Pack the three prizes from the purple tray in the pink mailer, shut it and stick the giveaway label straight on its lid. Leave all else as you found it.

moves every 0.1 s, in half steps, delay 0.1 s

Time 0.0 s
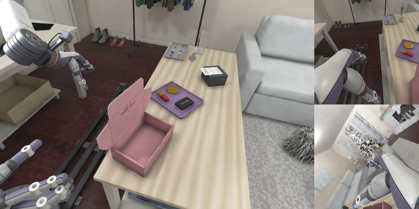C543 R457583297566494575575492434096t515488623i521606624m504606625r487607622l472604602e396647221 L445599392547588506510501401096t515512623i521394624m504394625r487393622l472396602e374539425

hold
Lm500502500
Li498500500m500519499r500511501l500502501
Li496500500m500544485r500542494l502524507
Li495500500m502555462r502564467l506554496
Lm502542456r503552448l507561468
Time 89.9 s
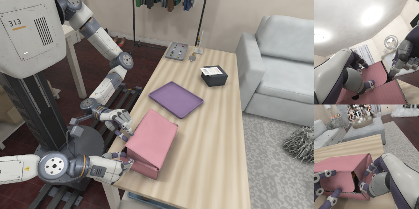C543 R486641335540561568587498450004t519534623i516563624m507544569r490541562l479540556e374583287 L485635354569543442457589514019t515475624i516424627m506457574r490460566l479461559e464625465

Rt497501500i500496500m500500497r500500497l500500498 L504536498494500474500t500510501i502530491
R500518502500500504500t496497500i499499500m500500497l500500498 L508538498492500470500t500511501
Rm500501498r499501498l500500498 L508536498495500476500t500511501i504533490
Rt496496501i499501500m500500501r499501500l500500499 Lt500511501
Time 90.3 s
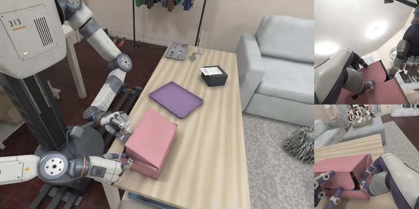C543 R486641335540561568587499450001t519536623i516560624m507544566r490540559l479541554e374583286 L484636354576524439476597508021t515475624i514421626m506457574r490460566l479461559e463626463

Rm500500502r500501502l500500501 L510528497i505535489
Rt497497502i500501501m500499503r500500503l500499503 Lt498513501i504536489
Rt497496502m500500503r500500503 Lt498513501
Ri499501500m500500503r500499503l501499503 L510528497500498502500t498514501
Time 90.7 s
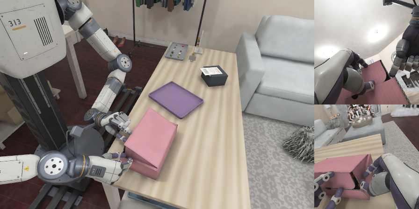C543 R485641335540561568587499450001t519536623i516561625m507543568r490541561l478540555e374583286 L484636354576522439478597508022t515476624i514422626m506457574r490460566l479461559e462627462

R504520502t496495501i499502500m499500503 L510530497489498509500
R504522502r500500502 L508530496477498515500t500514501e480512475
Rm500500502l500500501 L508530494469498518500t501514501
Rt496495501r500500501 L508530492467496518500
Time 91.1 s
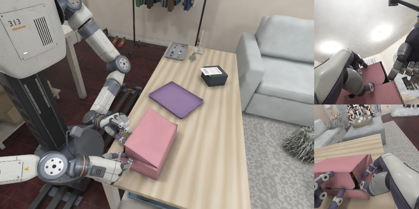C543 R485641335540561568587499450002t519536623i516561624m506543571r490541563l479539557e375583286 L484636353575519437473596497026t512480624i514422626m506457574r490460566l479461559e461627460

Rr500500501l500500501 L508532492467494512500t505511502
Ri499502501m500500501 L509534489468492506500t506511502
Rr500500501 L511536489468488498500t507510502
L511522483469486492500t504517502i503513494
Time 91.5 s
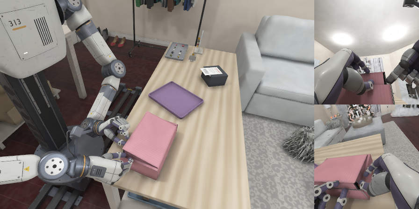C543 R486641335540561568587499450003t519534623i516562624m507543572r490541564l479539558e375583286 L484638352577508436469592475005t515473623i518449619m506457574r490460566l479461559e455630454

Rt496494501i499504501 L511514485480490493500t502520502i497484506
Lt501522502i497475509
L514510493498498500500t499524502i496476508
Lt498525502i498486503
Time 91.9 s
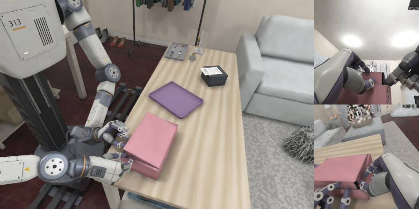C543 R486641335541561568586499450004t519534623i516562625m507543573r490541565l479539558e374583287 L483639351580497440474589462010t519472624i516437624m506456574r490460566l479461559e449632445

Lt497526501
Lt496527501i500498500
Lt495528500
Lt494529500
L514510493510504505500t494530500
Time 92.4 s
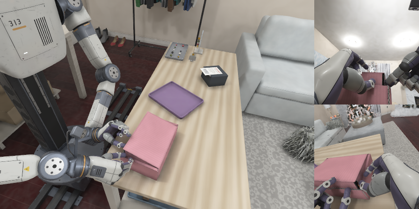C543 R486641335541561568586499450004t519534623i516562625m507543573r490541565l479539558e374583287 L483638351580497440474589462016t519473624i515428626m506456574r490460566l479461559e449632445

L512506495521510515500t494530500
L510506499527516520500t494531500
L508506502529518520500t492531499
L508508502531516520500
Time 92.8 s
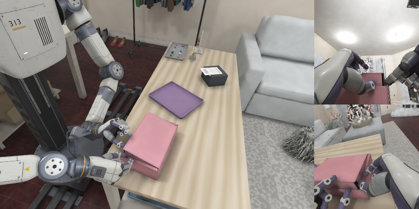C543 R486641335541561568587499450004t519534623i516562625m507543573r490541565l479539558e374583286 L484637351576509435465590473020t519477624i515428626m506456574r490460566l479461559e454631452

L508508504533514522500t490528498e535484546
L508494502529512520500t500490500
L510496503529512520500t504477501
R498510502 L512498501529510522500t505477501
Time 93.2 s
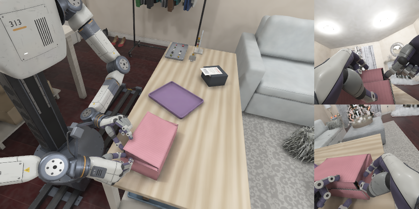C543 R486641335540561569587499450005t519533623i517561625m507543573r490541565l479539558e374583286 L484639352566534433451587496045t510502624i515428626m506456574r490460566l479461559e460628462

R498492498 L512498501530510524500
R495476488 L510500501530508524500
R491464479t497496500m500500502r500500501l500500501 L510502503529506522500e529476508
R486464471t499498500 L508506504528504524500
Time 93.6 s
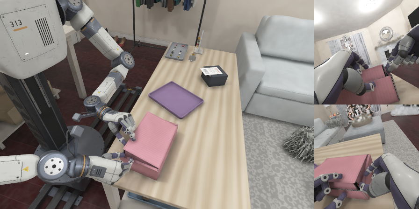C543 R486639334539561568587500450010t516529624i515565625m507543573r490541565l479539558e374580286 L486639352554557438438577517023t515480625i515427626m506456574r490460566l479461559e465625467

R488466469 L506512504524504531500
R493476478 L500518502518502533500
L494522504514500531500i500502500
R498500498 L492530504509500521500
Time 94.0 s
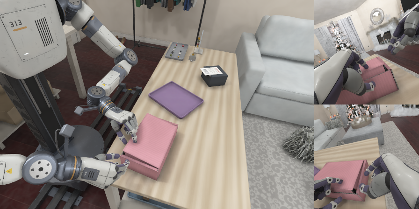C543 R483632328540561568587500450012t515527624i515565626m507543575r490541566l478539559e372571284 L486641353539576448425559530023t515479625i515427626m506456574r490460566l479461559e469621468

L494532502505500512500i500503499e498500500
L496534502502500506500
L498536502i500505499
L500538500i500508499
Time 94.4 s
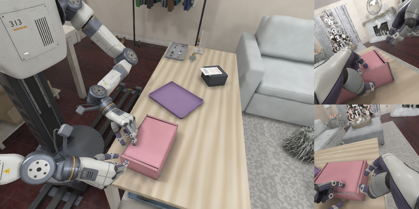C543 R483632328539562568587500450012t515527624i515565626m507543575r490541566l478539559e371570283 L485646354531581451420551532025t515479625i515423626m506456574r490460566l479461559e469621468

Li500511499
Li500514499
L506532500506500508500i500516499
Li500518499
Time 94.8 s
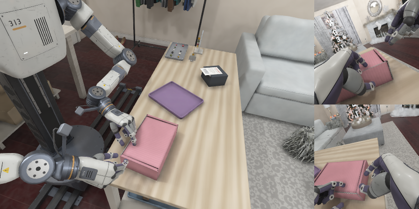C543 R482632328539562568587500450012t515527624i515565626m507543575r490541566l478539559e371571283 L484646354533580449421553532027t515479625i515419625m506456574r490460566l479461559e468622468

Li501520498
R506504498 Li501522498
Li501523497
R508506498 Li501524497
Li502525496
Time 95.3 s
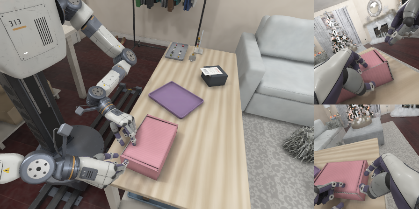C543 R483632328539562568587500450012t515527624i515565626m507543575r490541566l478539559e372571283 L484646354533580450421553532026t515479625i515420626m506456574r490460566l479461559e468622468

Li502526496
Li502527495
Li502528494
Li503528494
R510502499 L504528502t500495500i501513498
R526498504496500502500 L506500504i501505499
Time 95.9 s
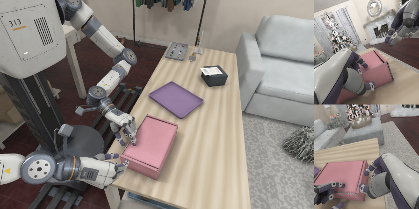C543 R483632328539562568587500450012t515527624i515565626m507543575r490541566l478539559e372571284 L484646354533580450421553532025t515479625i515422626m506457574r490460566l479461559e468622468

R545494507492502504500t500505500i500495500 L513474513506498508500t500495499i500504499e518484507
R557490513490502505500 L530452540504492504500t500499499i500503499e526474527
R561486516488502505500t500501500i500498500 L540446570504488496500t500491498i501508499m500500499r500500499l500500499e523472551
R563484518486502505500t500508498i501492497m500500498r500500499l501500499 L546466591504484492500t500502500i500500501m501500500l501500500e514476569
